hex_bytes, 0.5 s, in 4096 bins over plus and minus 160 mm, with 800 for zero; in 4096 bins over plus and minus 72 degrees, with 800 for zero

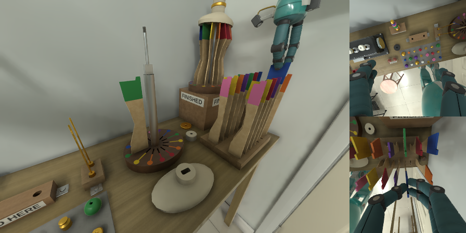R 284 15 345, 13 99 -8, 80 -6 59, 0, tips 0 -8 145, 12 7 146, -12 7 146. L -380 -72 24, 0 100 1, 95 0 33, 126, tips 0 75 145, 12 -74 147, -12 -74 147. Base. Head -19 27. Camera 1055, 0 45 89, 100 0 0

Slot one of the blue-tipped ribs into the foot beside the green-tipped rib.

6ED7F27DC7F17FA7E6FED800800800800800800800800800800800800800800800000800800800800800800800800800800800800800800
